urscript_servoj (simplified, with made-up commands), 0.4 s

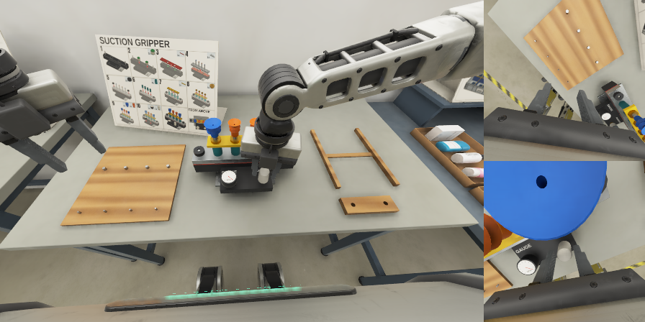R joints 106 29 -109 122 95 -74 104, 337 -72 88, 2 0 -100, -24 -97 -1, 35. L joints 122 73 -102 129 110 -99 97, 312 272 204, 0 0 -100, 64 -77 0, 51. Torso joints 383. Base. Head -3 52. Camera 115 -4 420, 61 -3 -79, -5 -100 0
right: servoj([1.8444, 0.5049, -1.8949, 2.1241, 1.6611, -1.2842, 1.8103])
right: rq_move(173)
left: servoj([2.1335, 1.2712, -1.7742, 2.2575, 1.9123, -1.7218, 1.6909])
left: rq_move(137)
set_torso([0.383])
set_base([0.000, 0.000, 0.0000])
set_head([-0.0532, 0.9089])

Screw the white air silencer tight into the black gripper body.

right: servoj([1.8073, 0.5159, -1.8624, 2.1293, 1.6324, -1.3135, 0.9176])
left: servoj([2.1305, 1.2719, -1.7765, 2.2597, 1.9081, -1.7178, 1.6914])
set_torso([0.384])
set_head([-0.0527, 0.9077])
